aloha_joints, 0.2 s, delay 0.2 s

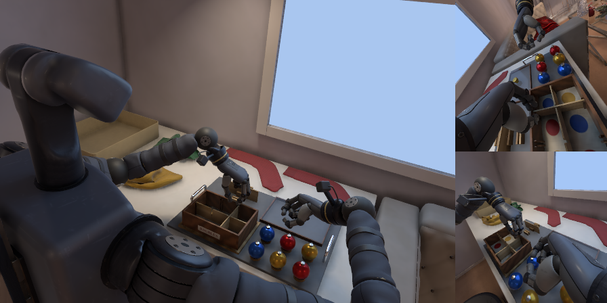R joints 56 60 -56 91 122 -63 -4, 516 -210 925, -40 58 -71, 82 57 1, 4, tips 18 33 106, 18 61 108, 6 43 75, -10 40 66, -21 39 60. L joints 55 15 -47 87 65 -78 -15, 557 -24 877, -6 -6 -100, -38 92 -4, 13, tips 15 -33 124, 24 -61 125, 7 -60 125, -10 -40 66, -22 -39 60. Torso joints 623. Base. Camera -157 -460 1522, 73 49 -49, 58 -81 6
[0.958, 0.263, -0.814, 1.511, 1.142, -1.369, -0.266, 0.13, 0.015, -0.033, 0.124, 0.024, -0.061, 0.125, 0.007, -0.060, 0.125, -0.010, -0.040, 0.066, -0.022, -0.039, 0.060, 0.986, 1.053, -0.972, 1.582, 2.126, -1.098, -0.078, 0.04, 0.018, 0.033, 0.106, 0.018, 0.061, 0.108, 0.006, 0.043, 0.075, -0.010, 0.040, 0.066, -0.021, 0.039, 0.060, 0.623, 0.000, 0.000, 0.000]

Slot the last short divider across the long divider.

[0.946, 0.274, -0.815, 1.554, 0.841, -1.350, 0.179, 0.13, 0.015, -0.033, 0.124, 0.024, -0.061, 0.125, 0.007, -0.060, 0.125, -0.010, -0.040, 0.066, -0.021, -0.039, 0.060, 0.986, 1.053, -0.972, 1.582, 2.126, -1.098, -0.078, 0.05, 0.017, 0.033, 0.106, 0.018, 0.061, 0.108, 0.006, 0.043, 0.075, -0.010, 0.040, 0.066, -0.021, 0.039, 0.060, 0.623, 0.000, 0.000, 0.000]
